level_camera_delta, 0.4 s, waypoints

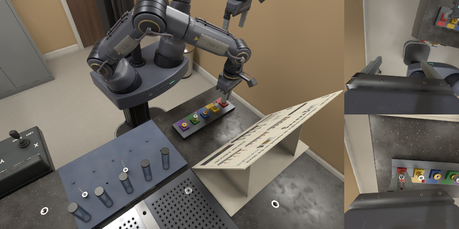R 222 603 595, 0 100 0, -72 0 -70, 14. L 265 425 848, 0 100 0, -74 0 -67, 110. Base. Camera 664, 0 77 64, 100 0 0

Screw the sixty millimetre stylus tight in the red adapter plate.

R500501501500602500486 L500500500500500500500 B500500500
